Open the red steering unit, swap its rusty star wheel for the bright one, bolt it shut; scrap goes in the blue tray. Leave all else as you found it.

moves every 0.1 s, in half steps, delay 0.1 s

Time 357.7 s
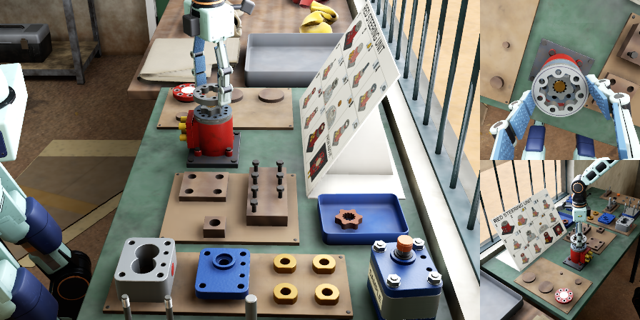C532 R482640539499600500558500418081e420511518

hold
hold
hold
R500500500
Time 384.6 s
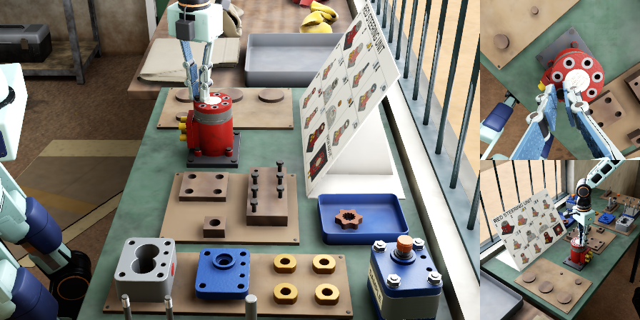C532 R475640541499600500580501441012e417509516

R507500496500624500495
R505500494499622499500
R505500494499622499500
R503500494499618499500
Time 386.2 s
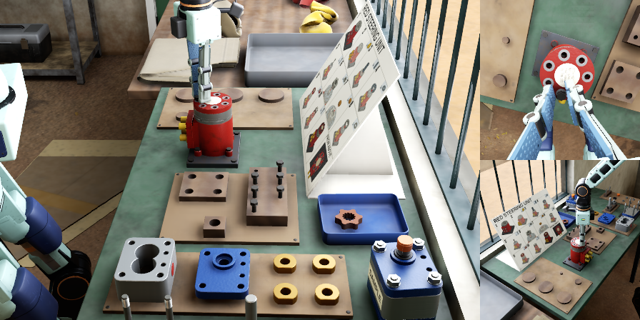C532 R476640541500600500567500426019e416509518

R494500503501380501500
R494500503501396501489
R500500500500478500500
R504500498500570500500
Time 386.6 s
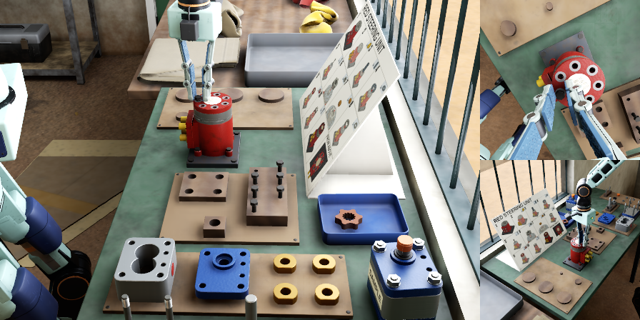C532 R475640541499600500597501476013e417509514

R508500497500612500500
R508500497500622500500
R507500496499620499495
R505500494499620499500
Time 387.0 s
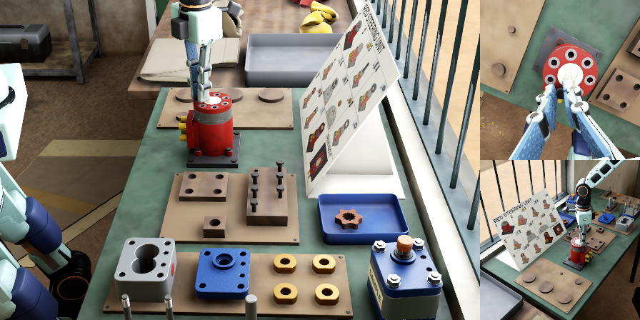C532 R476640540499600500537500407012e416509518

R505500494499624499500
R503500494500624500500
R503500494500622500500
R501500496497612500500e487502532
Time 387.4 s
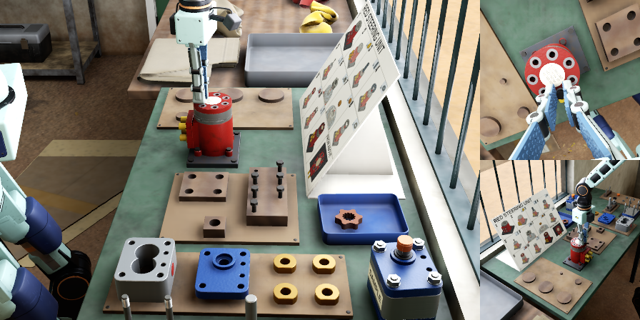C532 R476640539500600501459501409012e414509523

R501500499499570499500
R503500500499518499510
R506500503500456500507
R506500505501408499500
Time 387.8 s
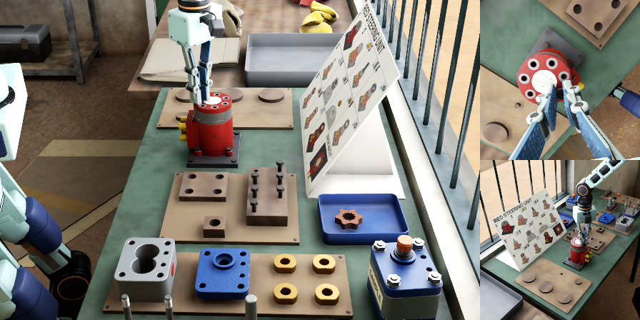C532 R477640539500600500454500411019e413510525

R503500506501386499500
R500500506500382500500
R499500507500380500500
R497500506500382500500
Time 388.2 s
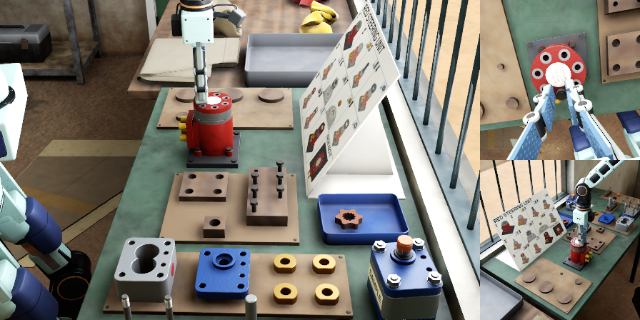C532 R476640540500600500530500405019e415509520

R496500504501382499500
R496500504501382499500
R494500503500382500500
R496498502500398500489
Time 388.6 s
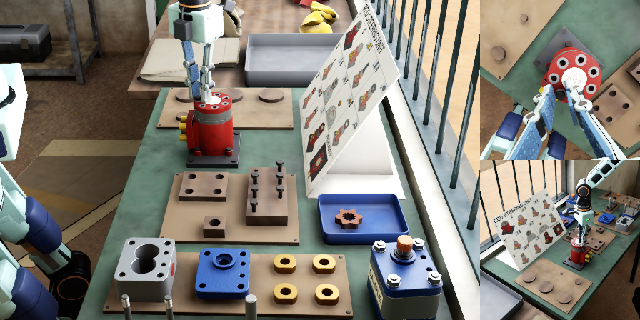C532 R475640541500600500596500472019e417509514

R500500500500480500500
R504500498500570500500
R508500497500614500500
R508500497500620500500
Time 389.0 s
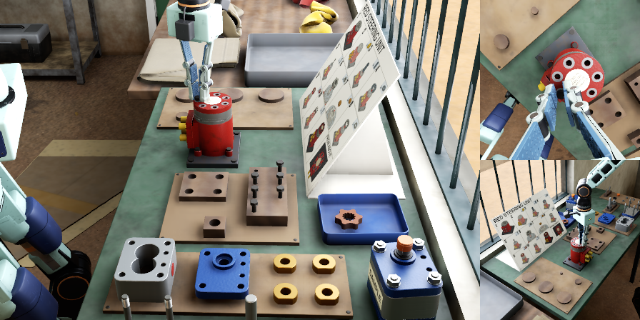C532 R475640541499600500580501440012e416509516

R507500496500622500495
R505500494500622500500
R505500494499622499500
R503500494497622500500e487502534
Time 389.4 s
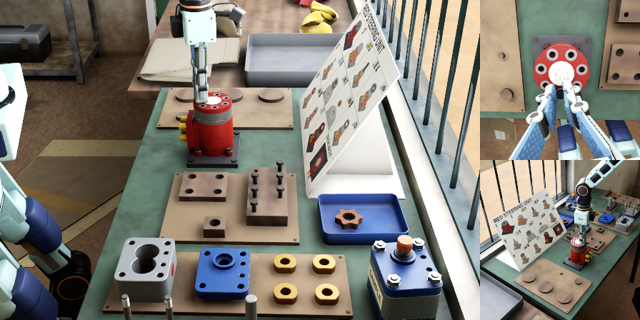C532 R476640539500600500503500400012e415509521

R500500494500622500500
R500500494500610500500
R501500499500568500500
R503500500499524499500
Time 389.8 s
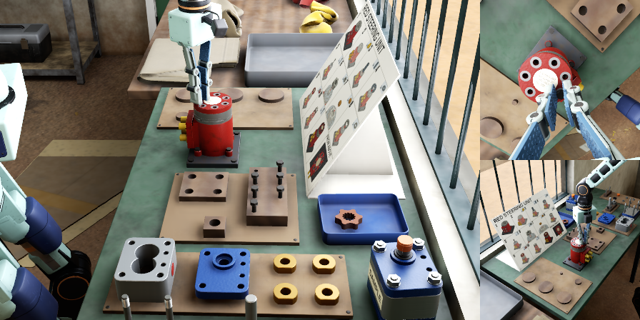C532 R476640538500600501434500425012e413509526

hold
R503500500500500500500
hold
hold
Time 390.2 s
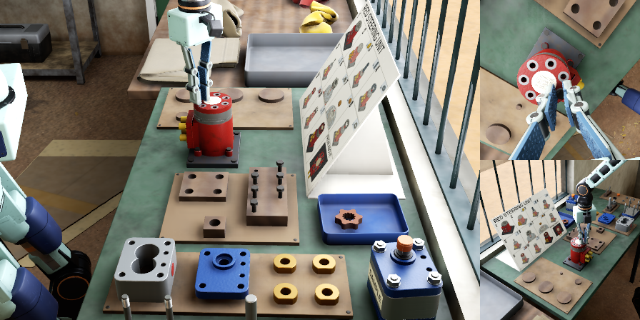C532 R476640538500600500432500426012e413509526

R504500504500450500510
R506500505501400499507
R504500507501382499500
R500500506499382499500
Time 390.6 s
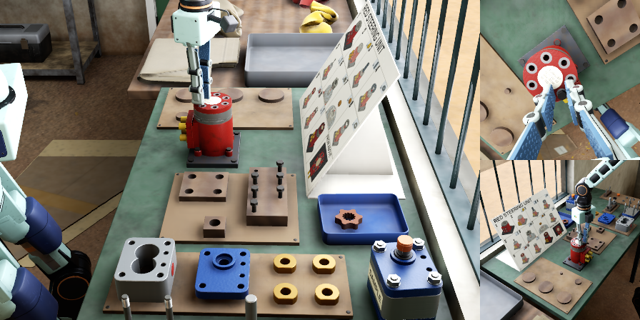C532 R477640539500600500496500400019e414509522

R499500507500382500500
R497500506500380500500
R496500504501380499500
R496500504501382499500
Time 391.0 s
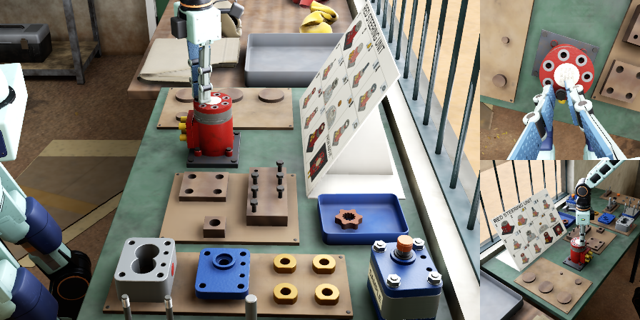C532 R476640541500600500568500426019e416509517

R494500503500380500500
R496500502499398501489
R497500500500482500500
R503500500500570500500
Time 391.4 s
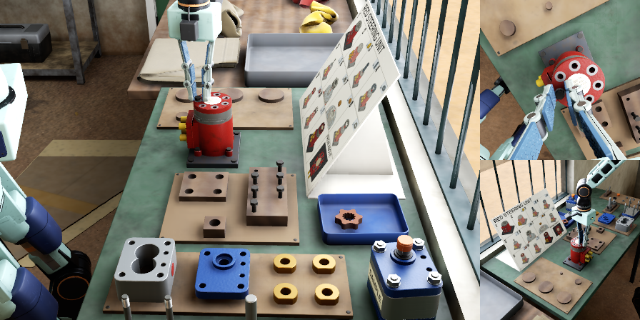C532 R475640541500600500597500476013e417509514

R508498497500612500500
R508498497500622500500
R507498496500620500495
R505498494500620500500
